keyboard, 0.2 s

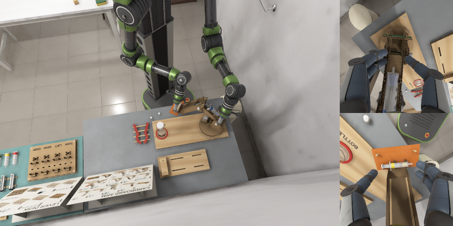R 43 1174 521, 3 100 -1, 42 -1 91, 83, tips 0 -51 146, 12 50 147, -12 50 147. L 290 1094 404, 1 100 3, -42 3 -91, 38, tips 0 28 145, 12 -27 146, -12 -28 147. Base. Camera 2096, -1 93 37, 100 1 0

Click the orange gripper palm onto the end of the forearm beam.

L> r2 thumb 0 0 1
